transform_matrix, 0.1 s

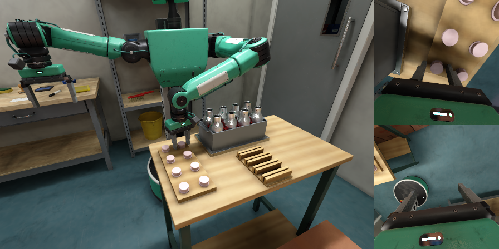R 440 -536 257, 0 0 -100, 0 -100 0, 110. L 519 -112 31, 1 0 -100, 25 -97 0, 52. Base. Camera 1134 -253 466, -85 23 -48, 29 96 -4
right matrix: 1.000 -0.001 -0.002 0.440 -0.001 -1.000 0.001 -0.536 -0.002 -0.001 -1.000 0.257; gripper: 0.110
left matrix: 0.969 0.248 0.006 0.519 0.248 -0.969 0.004 -0.112 0.007 -0.003 -1.000 0.031; gripper: 0.052
base: 0.000 0.000 0.000

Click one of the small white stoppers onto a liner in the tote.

right matrix: 1.000 -0.001 -0.002 0.440 -0.001 -1.000 0.000 -0.536 -0.002 0.000 -1.000 0.257
left matrix: 0.969 0.248 0.006 0.519 0.248 -0.969 0.004 -0.112 0.007 -0.002 -1.000 0.031; gripper: 0.012
